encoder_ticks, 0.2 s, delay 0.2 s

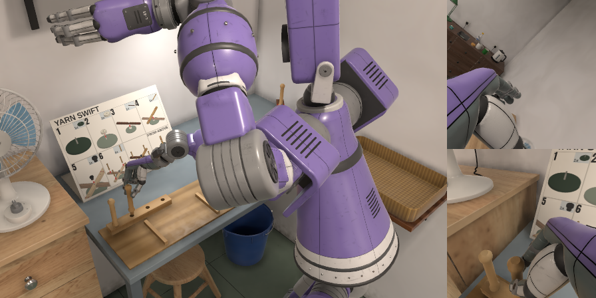R joints 52 0 -47 73 21 -52 57, 552 150 127, -2 57 -82, 100 2 0, 3, tips 15 32 124, 16 57 125, 7 44 69, -10 41 61. L joints 42 124 32 119 80 -88 148, 334 359 785, 98 -7 -20, -6 -100 6, 96, tips 15 12 123, 21 -106 124, 4 -106 125, -13 -107 122. Torso joints 512. Base. Camera -284 824 1014, 47 -67 -57, -82 -58 0
2644,2044,1517,2876,2285,1457,2699,3,15,32,124,16,57,125,7,44,69,-10,41,61,2525,3462,2417,3400,2957,1048,3733,96,15,12,123,21,-106,124,4,-106,125,-13,-107,122,512,0,0,2048

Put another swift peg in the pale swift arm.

2645,2128,1544,3029,2311,1353,2734,0,16,45,120,18,46,121,7,44,65,-10,41,58,2525,3463,2418,3400,2957,1047,3733,96,15,12,123,21,-106,124,4,-106,125,-13,-107,122,511,0,0,2048
